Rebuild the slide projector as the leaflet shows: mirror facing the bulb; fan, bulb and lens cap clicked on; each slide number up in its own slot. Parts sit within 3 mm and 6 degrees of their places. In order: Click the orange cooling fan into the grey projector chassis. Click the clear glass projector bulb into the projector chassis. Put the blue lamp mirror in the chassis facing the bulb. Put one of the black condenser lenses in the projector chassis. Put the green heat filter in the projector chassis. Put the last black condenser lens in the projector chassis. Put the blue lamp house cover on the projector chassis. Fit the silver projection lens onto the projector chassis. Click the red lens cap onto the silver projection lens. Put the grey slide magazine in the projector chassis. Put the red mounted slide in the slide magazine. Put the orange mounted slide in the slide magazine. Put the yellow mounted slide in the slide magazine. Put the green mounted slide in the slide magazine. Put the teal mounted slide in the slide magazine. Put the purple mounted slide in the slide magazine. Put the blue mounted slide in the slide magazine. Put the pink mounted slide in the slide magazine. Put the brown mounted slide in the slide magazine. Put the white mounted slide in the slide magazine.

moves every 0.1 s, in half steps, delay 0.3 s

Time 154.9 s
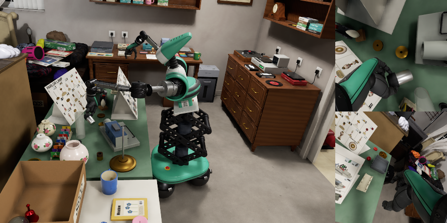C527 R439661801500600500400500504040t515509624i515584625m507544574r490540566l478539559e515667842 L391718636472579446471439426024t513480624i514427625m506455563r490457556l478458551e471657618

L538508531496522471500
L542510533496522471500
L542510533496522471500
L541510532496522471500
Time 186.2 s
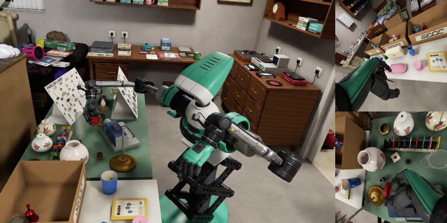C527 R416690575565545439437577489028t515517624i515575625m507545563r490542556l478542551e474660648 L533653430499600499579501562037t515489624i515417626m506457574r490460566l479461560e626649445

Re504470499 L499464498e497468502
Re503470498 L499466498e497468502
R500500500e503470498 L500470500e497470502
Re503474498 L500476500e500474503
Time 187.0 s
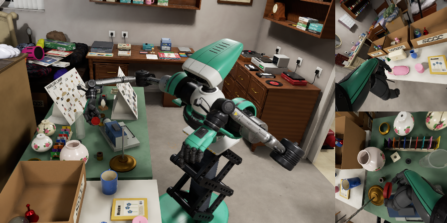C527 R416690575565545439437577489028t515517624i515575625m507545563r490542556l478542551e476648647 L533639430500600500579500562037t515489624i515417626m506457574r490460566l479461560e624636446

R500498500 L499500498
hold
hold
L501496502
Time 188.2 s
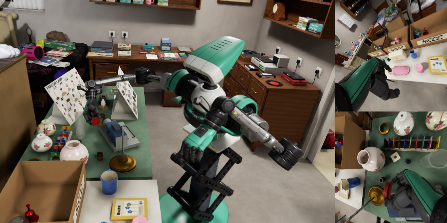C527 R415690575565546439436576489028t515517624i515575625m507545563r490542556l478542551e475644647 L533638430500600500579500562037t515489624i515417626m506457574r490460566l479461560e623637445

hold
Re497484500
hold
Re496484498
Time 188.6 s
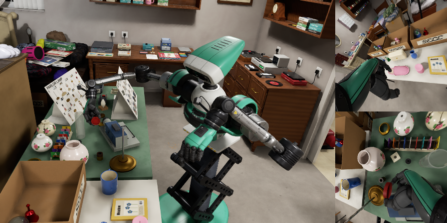C527 R415690575565546439436576489028t515517624i515575625m507545563r490542556l478542551e475641647 L533638430500600500579500562037t515489624i515417626m506457574r490460566l479461560e623637445

R503502500
Re500484500
hold
Re499486498 Le503498500
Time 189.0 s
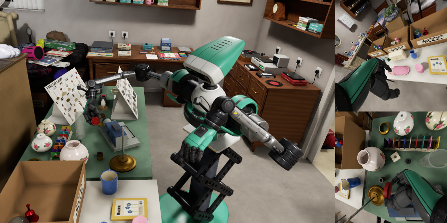C527 R415690575565546439436576489028t515517624i515575625m507545563r490542556l478542551e475639647 L533638430500600500579500562037t515489624i515417626m506457574r490460566l479461560e623637445

hold
hold
hold
hold
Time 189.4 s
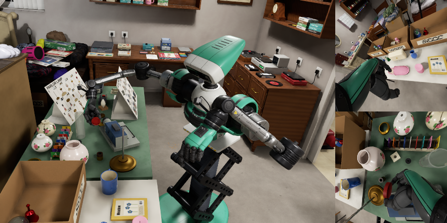C527 R416690575565546439436576489028t515517624i515575625m507545563r490542556l478542551e475636647 L533638430500600500579500562037t515489624i515417626m506457574r490460566l479461560e624636446

hold
B498497501
B494494503
B491490506
B488486508
B484481510
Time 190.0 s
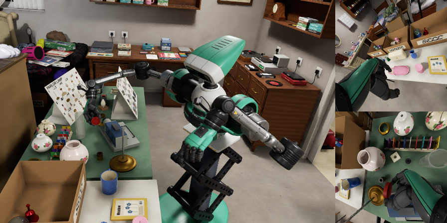C527 R416690575565546440436576489028t515517624i515575625m507545563r490542556l478542551e475636648 L533639430500600500578500562037t515489624i515417626m506457574r490460566l479461560e624636447

B481478511
B479475513
B476471515
B473468517
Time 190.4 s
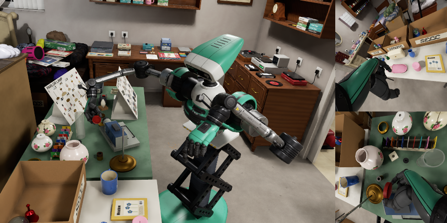C527 R416690581567546442437576487028t515517624i515575625m507545563r490542556l478542551e473636655 L538638439500600500577500564037t515489624i515417626m506457574r490460566l479461560e628636458

B470466518
B469464519
B467461520
B466459522
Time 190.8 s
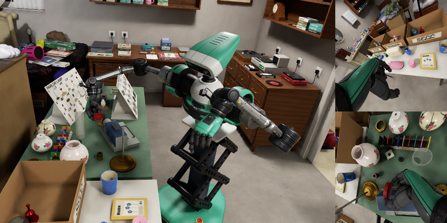C527 R416690589569546444437576485028t515517624i515575625m507545563r490542556l478542551e470636663 L543638453500600500574500567037t515489624i515417626m506457574r490460566l479461560e632636473

B465458522
B464457522
B463457522
B464457523
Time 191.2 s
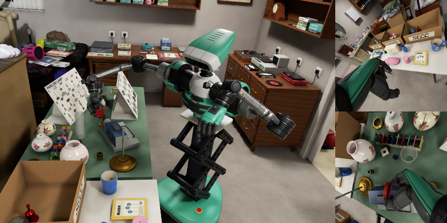C527 R416690603573546449439576480028t515517624i515575625m507545563r490542556l478542551e464636682 L552638476500600500569500572037t515489624i515417626m506457574r490460566l479461560e640636504

B464457523
B464458522
B465459521
B467460521
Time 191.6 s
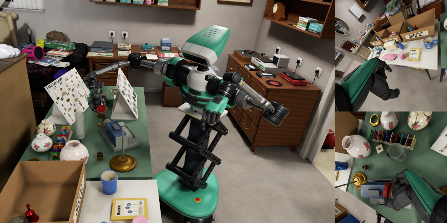C527 R414690616576546454440576476028t515517624i515575625m507545563r490542556l478542551e457636698 L559638498500600500564500577037t515489624i515417626m506457574r490460566l479461560e645636533

B469462520
B470465519
B472467517
B475470516
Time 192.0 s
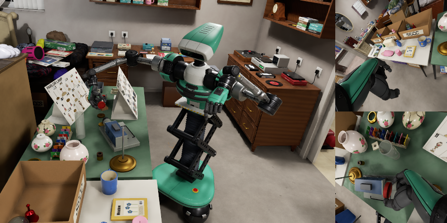C527 R412690627579546459441576473028t515517624i515575625m507545563r490542556l478542551e452636710 L563638517500600500560500580037t515489624i515417626m506457574r490460566l479461560e647636553

B477473514
B480477512
B483481510
B486484509
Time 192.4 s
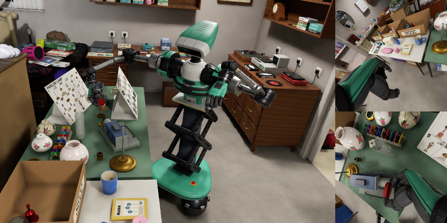C527 R410690637581546463443576470028t515517624i515575625m507545563r490542556l478542551e444636723 L567638536500600500555500583037t515489624i515417626m506457574r490460566l479461560e648636579

B489488507
B493492504
hold
hold
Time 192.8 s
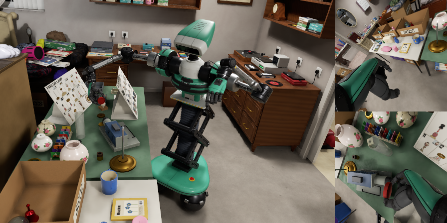C527 R409690642582546465444576468028t515517624i515575625m507545563r490542556l478542551e440636729 L568638545500600500553500585037t515489624i515417626m506457574r490460566l479461560e648636591

hold
hold
hold
R501516502
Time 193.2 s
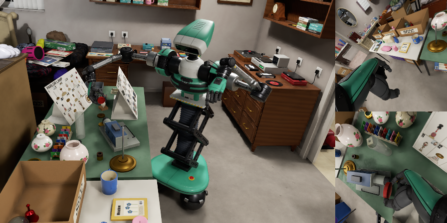C527 R408690642582546465444576468028t515517624i515575625m507545563r490542556l478542551e440636730 L568638546500600500553500585037t515489624i515417626m506457574r490460566l479461560e648636592

R502534499
R503560498
R503578498
R506590498
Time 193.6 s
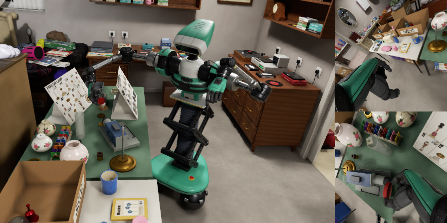C527 R409693642582546465444576468028t515517624i515575625m507545563r490542556l478542551e439637729 L568638546500600500553500585037t515489624i515417626m506457574r490460566l479461560e648636592

R504590499498500501500
R504582499
R504568499500500500500
R502548499500500500500
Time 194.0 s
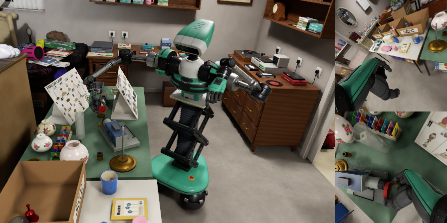C527 R409709642582545466444577468028t515517624i515575625m507545563r490542556l478542551e439639726 L568638546500600500553500585037t515489624i515417626m506457574r490460566l479461560e648636592

R502532499
R502516499
hold
hold
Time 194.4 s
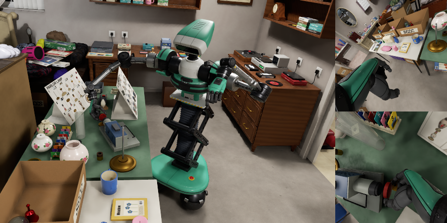C527 R410723641582545466445576467028t515517624i515575625m507545563r490542556l478542551e438644720 L568638546500600500553500585037t515489624i515417626m506457574r490460566l479461560e648636592

hold
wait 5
R513498490
R524496482
R523496480
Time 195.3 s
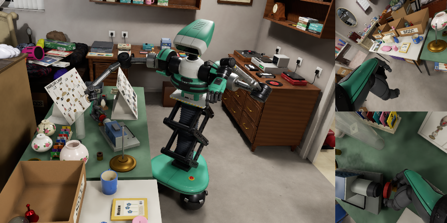C527 R410724641582545466444576467028t515517624i515575625m507545563r490542556l478542551e438644720 L568638546500600500553500585037t515489624i515417626m506457574r490460566l479461560e648636592

R515498484
R511498484
R509498486
R506498488
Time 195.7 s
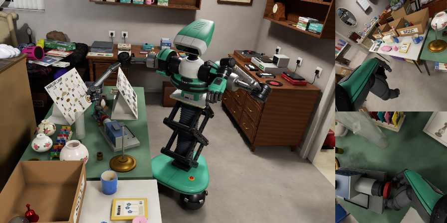C527 R414723638582546466444576467028t515517624i515575625m507545563r490542556l478542551e438644720 L568638546500600500553500585037t515489624i515417626m506457574r490460566l479461560e648636592

R506500491
R504500495
hold
hold
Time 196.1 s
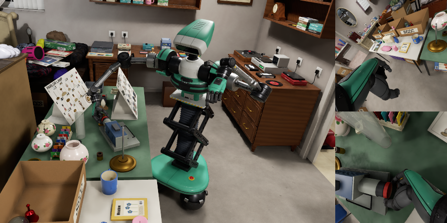C527 R416723635582545466444576467028t515517624i515575625m507545563r490542556l478542551e437644719 L568638546500600500553500585037t515489624i515417626m506457574r490460566l479461560e648636592

hold
R504498495t501517497i502482496r499501500
R506498491t501518497i502481496
R509500488t502519497i502480496
R509500486
R511498484
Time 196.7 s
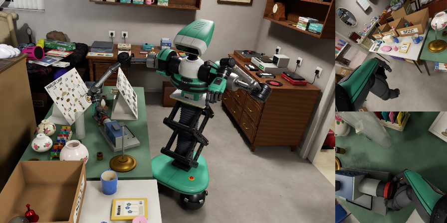C527 R416723635582546466444576467027t513517624i515574625m507545563r490543556l478542551e437644719 L568638546500600500553500585037t515489624i515417626m506457574r490460566l479461560e648636592

R512498483t505519497i503481496
hold
hold
hold
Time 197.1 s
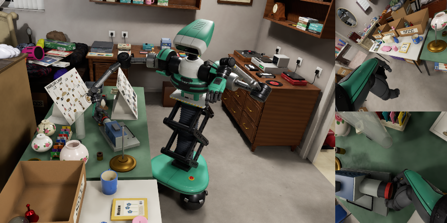C527 R416723634582546466444576468027t511517624i514574625m507545563r490543556l478542551e437644719 L568638546500600500553500585037t515489624i515417626m506457574r490460566l479461560e648636592

Rt507519497
hold
R509498488
R507498492
R503498498
R500498503t508519497i503482496
R498498507
